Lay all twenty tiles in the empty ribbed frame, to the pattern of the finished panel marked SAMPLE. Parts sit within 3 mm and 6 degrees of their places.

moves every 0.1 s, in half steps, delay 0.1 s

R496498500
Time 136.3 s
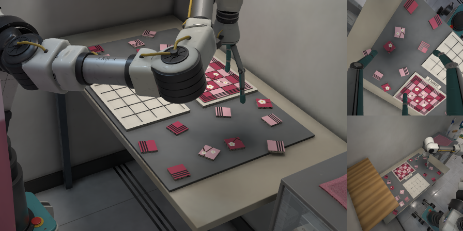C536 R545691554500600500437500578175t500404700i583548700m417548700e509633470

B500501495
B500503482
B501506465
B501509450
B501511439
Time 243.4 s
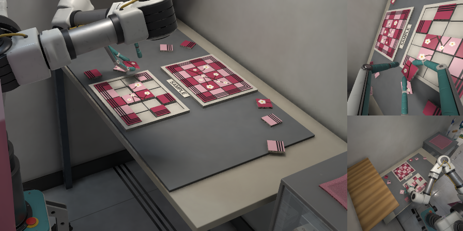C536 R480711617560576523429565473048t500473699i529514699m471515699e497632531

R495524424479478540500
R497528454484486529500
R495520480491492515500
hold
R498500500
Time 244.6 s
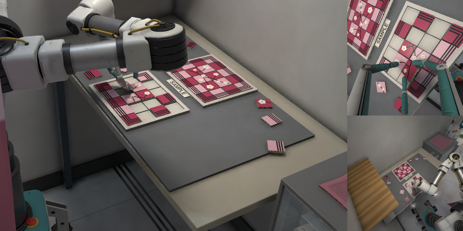C536 R477718597530594518419535452048t500473699i529514699m471515699e502638507

R498498502
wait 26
R496506502
R496514500
R496520500
R496518500
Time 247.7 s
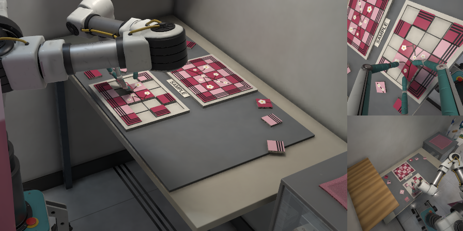C536 R476719597530594518419535452048t500473699i529514699m471515699e502639507

R498514502498500500500
R500508504
hold
hold
hold
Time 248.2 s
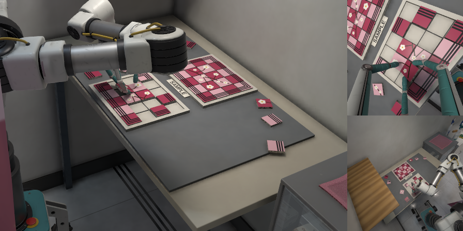C536 R477722597530594517419534452048t500473699i529514699m471515699e503641508

R498500502
hold
hold
hold
hold
hold
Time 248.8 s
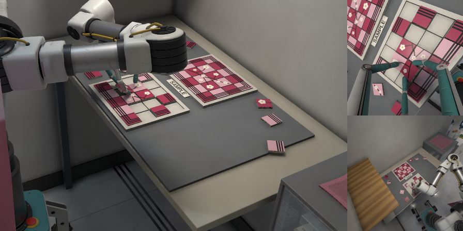C536 R477722597530594517419534452049t500473699i529515699m471515699e503641508

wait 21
R500498502
Rt500497500i497500499m503500499
R500496502t500487501i505505500m494505500
R500492504t500480501i513509501m487509501
R497482516500492500500t500482500i514509500m486509500
R493472537502482500500t500490500m491505500
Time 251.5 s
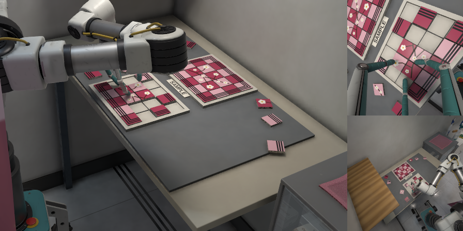C536 R477722598530594517419534452075t500456700i538522700m462522700e503641508

R487470569502466498500
R483474599502450498500
R480484622502438498500
R479494628502434498500
R480508622504436498500
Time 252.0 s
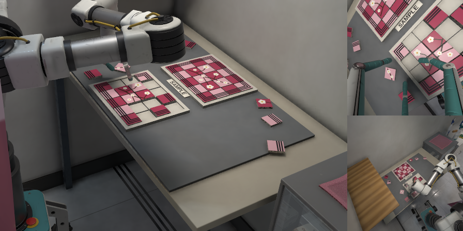C536 R474717615524594525436535431088t500449700i544525699m457525699e501638517

R482518610504444498500
R486526581504458500500
R489528551504474500500
R494520524504486500500
hold
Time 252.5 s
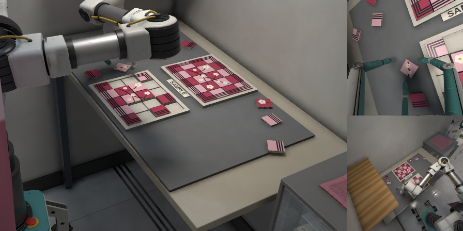C536 R470721637513593534467536413088t500449700i544525699m457525699e499643530

hold
hold
R498514500t500503500i498498500m503499500
R498528500t500508500i493496500m507496500
R498526500t500512500i490494500m510494500
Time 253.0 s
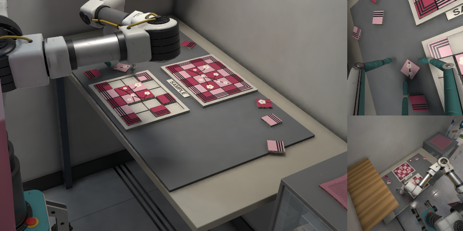C536 R470724638512593536470538412085t500451700i543524699m458524699e499645530

R498512502500500498500t500512500i490494500m510494500
Rt500512500i490495500m511495500
Rt500511500i489495500m511495500
Rt500505500i496498500m504498500
R500498500i499500500m501501500
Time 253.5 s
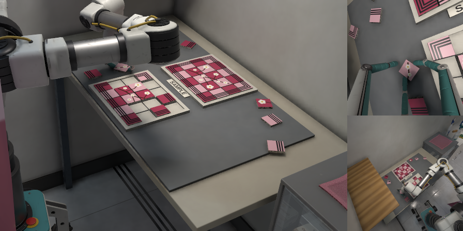C536 R470726638513593536470538412051t500471700i529516699m471516699e499647530

R502482496498502500500t500503499i495498499m506498499
R505462488496506500500
R518440465492514503500t500504499i494497499e502450474
R534430438488524505500i494498499m506498499
R550442410485536509500
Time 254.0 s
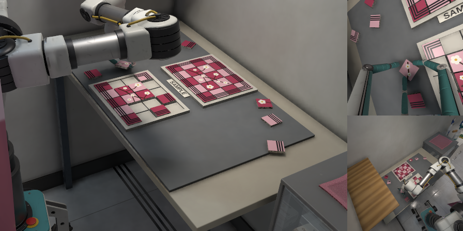C536 R472719634513594532465535413047t500475699i529515699m471515699e500643529

R561464394481542511500
R566484383477544514500
R570494379477546516500e506484417
R570500377479546515500e504488412
R570504377481546517500
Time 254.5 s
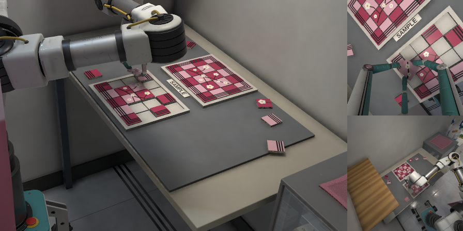C536 R487714608511598514435518426047t500476698i529515699m471515699e502635511

R564510385483542517500
R557518398485538515500
R541526425489528511500
R525528452493518509500
R513518479
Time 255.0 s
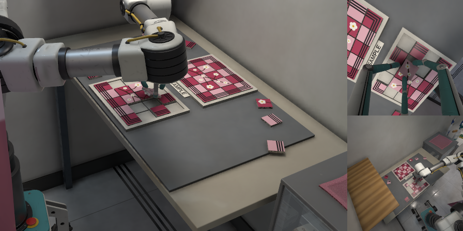C536 R499718584501600501415502447047t500476698i529515699m471515699e502636492

R504508494498504500500
hold
hold
hold
R498502502
R498506502498498500500e500500504
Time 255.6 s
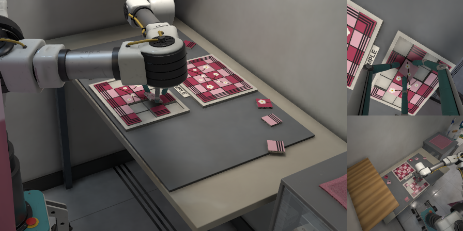C536 R501720582500600500414500449047t500476698i529515699m471515699e502638490

R496512502e500500506
R496514502e502508500
R496514502e502510498
R498512500
hold
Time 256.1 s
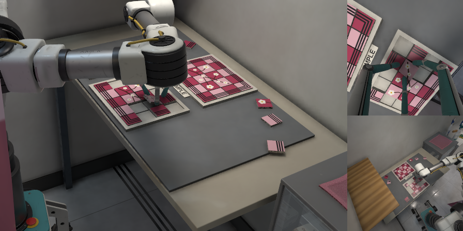C536 R500723582500600499414500449047t500476698i529515699m471515699e502639491

R498502502
hold
hold
hold
Rm505498499
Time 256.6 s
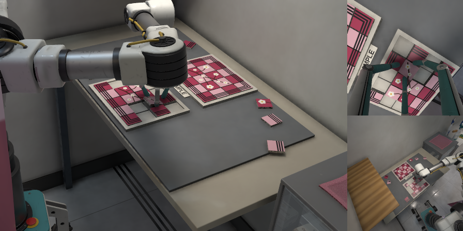C536 R501724582500600499414500449047t500476698i529515699m472515699e502639491

R500498502t500494501i499501500m500501500
R500496502t500482501i508506500m492506500
R502492502t500476501i514509500m486509500
R514480497502500498500t500482500i513508500m487508500
R532468494502500496500
R565466487505500492500
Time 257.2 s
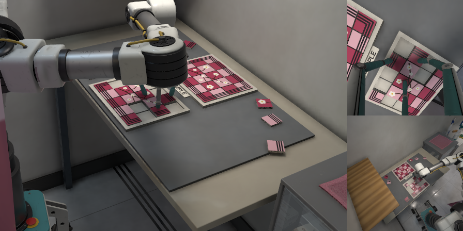C536 R503722582501600500414500449086t500450700i542525699m458524699e502639491

R597470483507500489500
R621480478507500487500e496506466
R633488475507498485500e496508470
R635494475509498483500e496510474
R637494474509498483500e496512476
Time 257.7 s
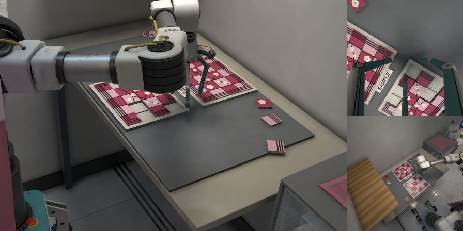C536 R524718578508600504415509449088t500449699i543525699m457525699e501638485

R634496473509500483500e499516484
R636496472509500483500e501518492
R635498475509500483500e502520498
R635496475509500483500e502520504
R635496475509500483500e505520514
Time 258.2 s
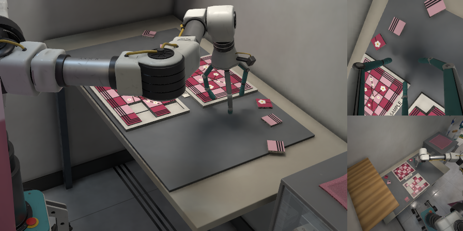C536 R557717572519598511417522449088t500449699i543525699m457525699e501641482

R633500475509498483500e508522522
R625508477509498485500
R609516478507500487500
R579524484505500490500
R549528491503500492500
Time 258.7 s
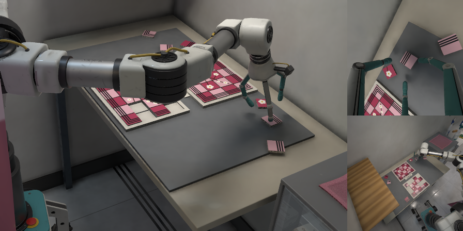C536 R589719567529594518420534450088t500449699i543525699m457525699e502646487

R522518496
hold
hold
hold
hold
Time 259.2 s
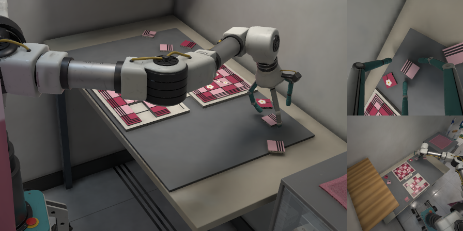C536 R594722566531593520421537451088t500449699i543525699m457525699e503649489

hold
hold
R496496502
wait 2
R496512502t500506500i495497500m505497500
R496526502502500498500t500511500i490494500m510495500
R496526502t500512500i490494500m511494500
Rt500512500i490494500m510494500
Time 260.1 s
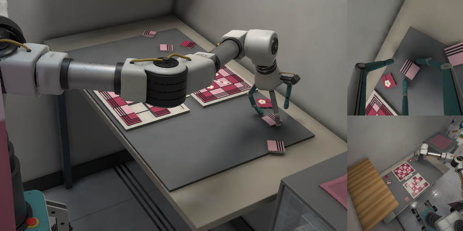C536 R594725566532593520422538451071t500458699i536521699m464521699e503650489

Rt500512500i490494500m510494500
Rt500502500i497499500m502499500
Rt500503499i494498499m506497499
R496496500t500502499
R492478503498500500500t500505499i493497499m507497499
R482456507498500502500m506498499e500476504
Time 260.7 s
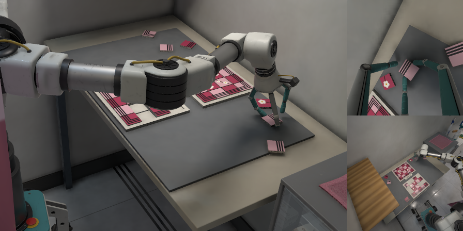C536 R593726566532592520422538451051t500470699i529515699m472515699e502651488

R455432519496500504500t500501500i494498499
R422428531495502508500
R391442544493502511500
R371466551491502515500e496470502
R361486554491500517500e499476510
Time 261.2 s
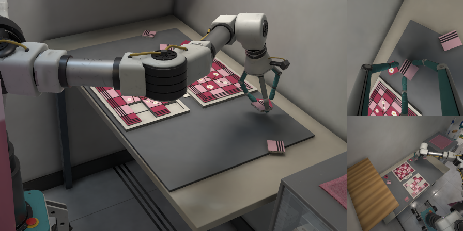C536 R582715571529594517420533450048t500473698i529514699m472514699e502644487

R360494556491500517500e501480520
R360498556491500517500e502486524
R360500556489502517500e502488532
R360500556489502517500e503488540
R358500556489502517500e503490544
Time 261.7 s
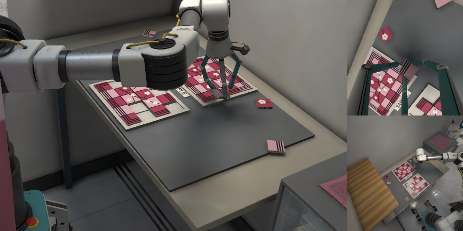C536 R550713583517598510416520449048t500472698i529514699m472514699e502638490

R360500556491500517500e504492552
R362500556491500517500e502492554
R369508551491500515500e502500554
R383518546493502515500e501506550
R412528534495502510500e501510542
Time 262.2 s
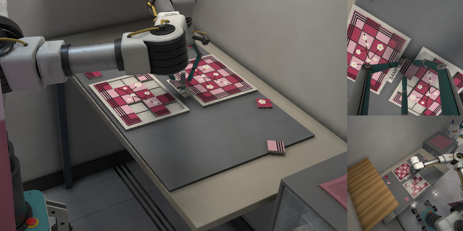C536 R518714595506600503414506449048t500472698i529514699m472514699e502636502

R443528522497500508500e502516526
R471518510
hold
hold
R498498500
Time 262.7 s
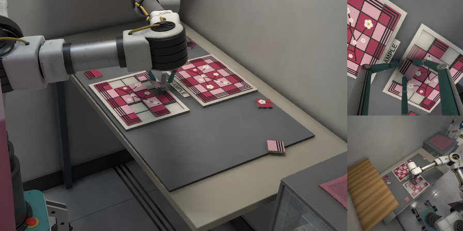C536 R505720599500600500414500449048t500472698i529514699m472514699e502638508

hold
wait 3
R500498500
hold
hold
hold
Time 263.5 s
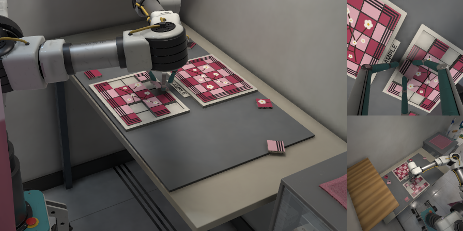C536 R505720599500600500414500449048t500472698i529514699m472514699e502638507

hold
R496498502
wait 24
R496504502
R496510502
R494516500
R496516500
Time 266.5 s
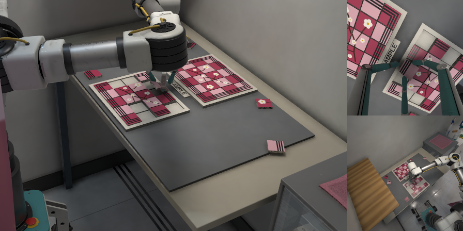C536 R505720599500600500414500449048t500472698i529514699m472514699e502639508

R498512502
R500508504
hold
hold
hold
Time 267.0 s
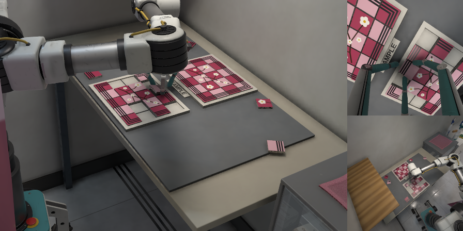C536 R505724599500600500414500449049t500472698i529515699m472515699e503640508

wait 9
R500500502
Rt500495501i498501500m501500500
R500496502t500486501i507505500m492506500
R500492504t500480501i513509500m486509500
R501480516502498498500t500484500i513508500m486508500
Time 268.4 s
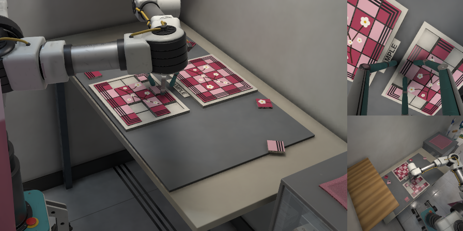C536 R505724600500600500414500449063t500462700i533519699m467519699e503640508

R506468536504494494500m492505500
R515464567507488487500e493484547
R521470597511482483500e490488565
R526480616515478479500e487496579
R531490626517476479500
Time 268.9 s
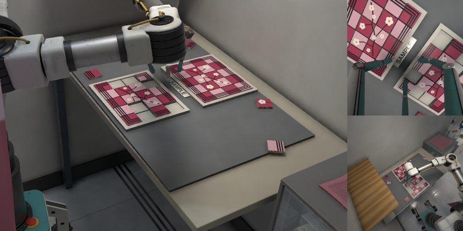C536 R508718610506600504418507444088t500450699i543525699m457525699e502638516

R533494630518474477500
R533496630519474479500
R533496630521474479500
R533496628521476481500e477524572
R533498628523474480500e475524568
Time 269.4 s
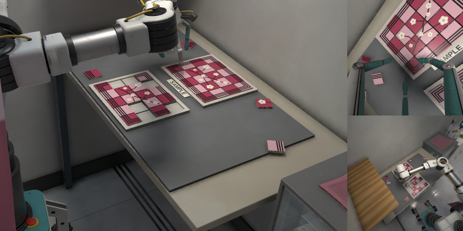C536 R518717644520596521435529430088t500450699i543525699m457525699e497641534

R535496628525474480500
R535498628525474480500
R535502624525476482500
R532508616523476484500
R529516602521480487500
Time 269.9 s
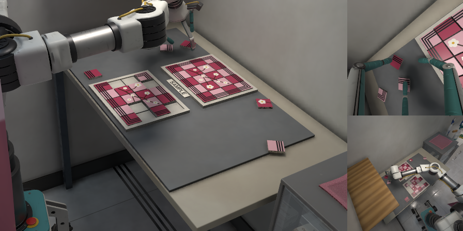C536 R527716674526587542454549426088t500450699i543525699m457525699e490647551

R523524577517484491500
R513528549512490493500
R506520524
hold
hold
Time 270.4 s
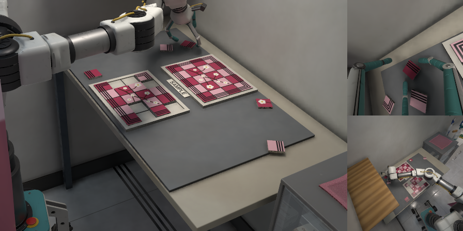C536 R531721688526582552464558427088t500450699i543525699m457525699e483656562

R498498498502500500500
hold
hold
hold
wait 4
R496514498t500506500i495497500m505497500
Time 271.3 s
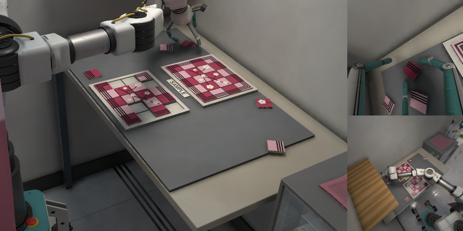C536 R531721688526581553464559427088t500450699i543525699m457525699e484656562

R496530498t500511500i490494500m510494500
R496530498t500512500i490494500m510494500
Rt500512500i490494500m510494500
Rt500512500i490495500m511495500
Rt500502500i497499500m503500500
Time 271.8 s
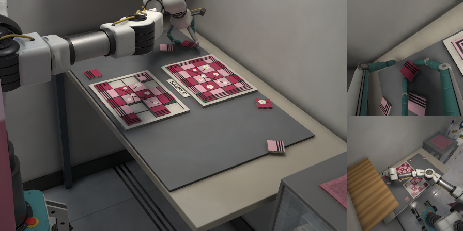C536 R531725688526581553464559427061t500464700i533518699m467518699e483659562

Rt500503499i495498499m505498499
R496496500
R494480496t500504499i494498499m507498499e504484496
R487458487500502500500
R473436464496506500500
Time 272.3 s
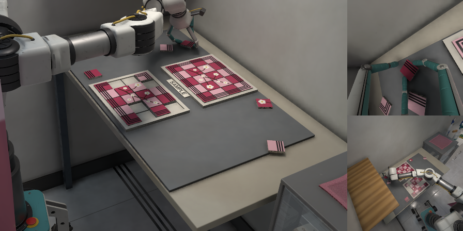C536 R530724688526581553464559427049t500472698i529515699m471515699e484658561

R456428439488514505500
R438440418477532514500
R431462407468550524500
R434484410464566531500e482454523
R444496416464576535500e470464536
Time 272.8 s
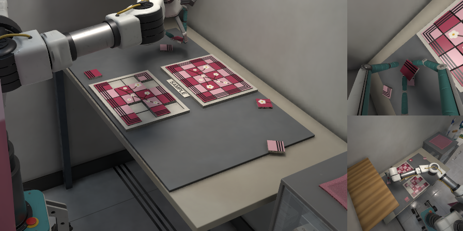C536 R520713671528590535443544431049t500473698i529515699m472515699e489646553

R450500421472582534500
R455500425478586534500
R457500427486588529500
R459500431492588525500
R461500433497590518500e520492469
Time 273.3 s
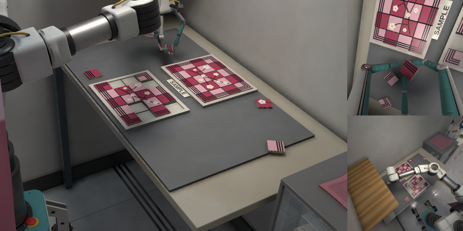C536 R509714651515599504404516477049t500473698i529515699m472514699e486640557

R463498432499592512500
R461498435499592508500
R460498439500592506500
R460498443502594504500e521488454
R460498445500594504500e517484457
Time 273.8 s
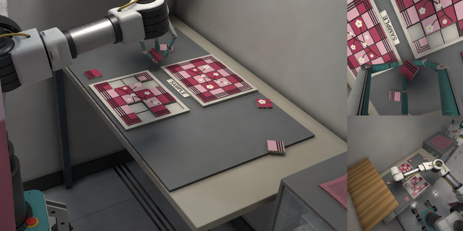C536 R500714636507600497412508547049t500473698i529515699m472514699e492638547

R460498449500594502500e513484463
R459498453500594502500e512486465
R459498455500594500500e510486469
R459498457498594500500e508484471
R459500461496592500500e505484480
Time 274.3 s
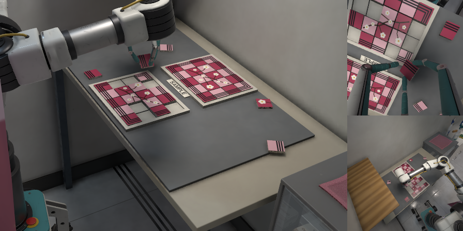C536 R491714624503600494466506594049t500473698i529515699m472514699e495634537

R461502465494592502500e503486484
R464502468492592503500e501488488
R464504470490592503500e500490494
R466506474488592505500e500492496
R468506476486592507500e501494492
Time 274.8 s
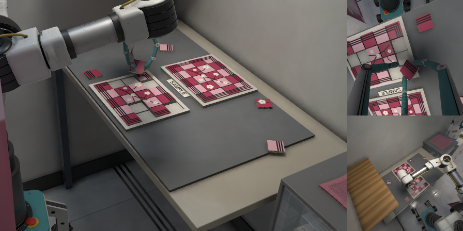C536 R482715616496599489536512592049t500473698i529515699m472514699e496630533

R472508478487586509500e503500490
R479510481489576511500e505504488
R483514487491560511500
R487516491495542508500
R494512494496524504500
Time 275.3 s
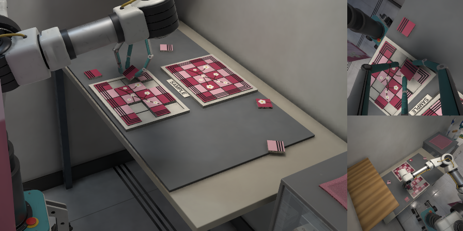C536 R476718611481597487580523555049t500473698i529515699m472514699e496629531

R496504498
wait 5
R498498502
hold
hold
R498498502
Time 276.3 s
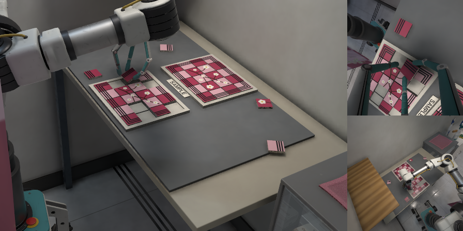C536 R476719611479597488584524549049t500473698i529515699m472514699e497630530

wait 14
R496504502500498500500
R496510502
R496516502500498500500
R498516500
R496514500
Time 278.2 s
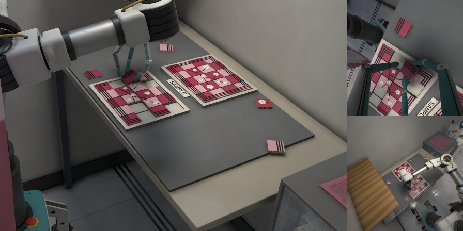C536 R475721611479597488583524550049t500473698i529515699m472514699e497631531

R496508498
hold
R496500500
R496500500
hold
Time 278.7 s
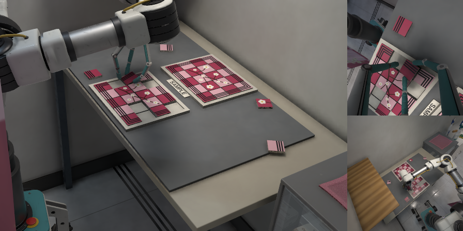C536 R475723611479597488583524550049t500473698i529515699m472515699e497632531

hold
hold
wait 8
R496498498t500496501i497500500m502500500
R496496498t500487501i506505500m493505500
R496492502t500480501i513509500m486509500
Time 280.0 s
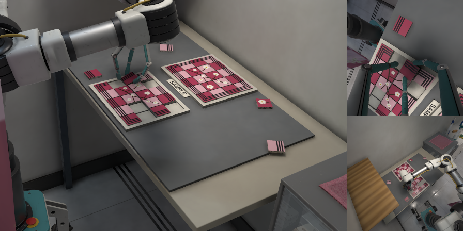C536 R475723611479597488583524550052t500470699i530516699m471516699e497632530

R503482516500512500500t500483500i514508500m486509500
R510472531500526502500i509505500
R522468557500548502500t500497500m497502500
R531474576498566504500e486496535
R538482592498580504500e483502547
